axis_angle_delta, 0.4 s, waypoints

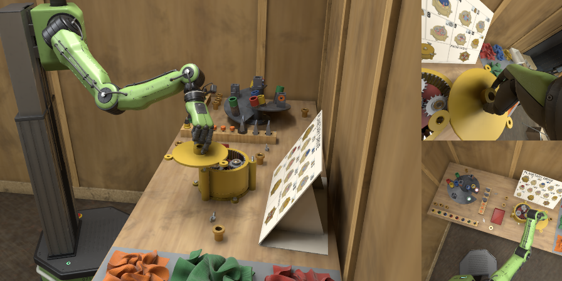R 498 -603 215, -20 -5 -98, 26 -97 0, 21, tips 16 22 124, 16 71 126, 6 45 63, -10 43 55. Base. Camera 346 -1721 782, 15 89 -44, 98 -18 -2

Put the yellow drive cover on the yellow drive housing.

position: 0.7 0.7 0.2; rotation: 0.02 -0.01 1.00 2.5; gripper: 0.7; thumb: 0.2 2.9 -0.9; index: 0.4 -3.0 -1.1; ring: 0.0 0.0 0.0
base: 0.0 0.0 0.0
